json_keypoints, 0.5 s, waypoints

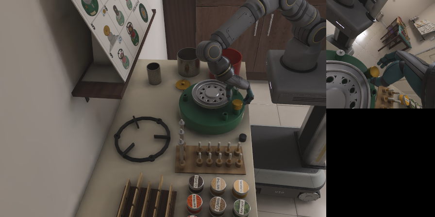R 332 323 130, 1 1 -100, -99 16 -1, 40, tips 13 13 104, 20 65 105, 5 66 106. Base. Camera 427 1001 775, 17 -68 -71, -98 -16 -9
{"arm": {"points": [331.2, 322.2, 249.8, 361.4, 318.3, 129.9, 302.5, 327.8, 129.6], "thumb": [12.7, 13.2, 104.3], "index": [20.1, 65.0, 105.4], "middle": [4.8, 65.8, 105.8]}, "base": [0.0, 0.0, 0.000]}

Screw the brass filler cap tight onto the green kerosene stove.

{"arm": {"points": [330.8, 323.8, 238.2, 358.4, 336.8, 118.4, 304.6, 311.0, 118.0], "thumb": [12.8, 12.9, 104.3], "index": [20.1, 65.1, 105.4], "middle": [4.8, 65.9, 105.7]}, "base": [0.0, -0.2, 0.000]}
